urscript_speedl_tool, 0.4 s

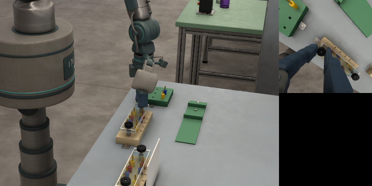R 30 686 1383, 1 100 -1, 16 -1 -99, 24. Camera 752, 1 43 91, 100 -3 0

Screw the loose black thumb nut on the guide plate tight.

speedl(in_tool([-0.006, -0.004, 0.000, 0.01, 0.01, 0.30]), a=5)
rq_move(255)
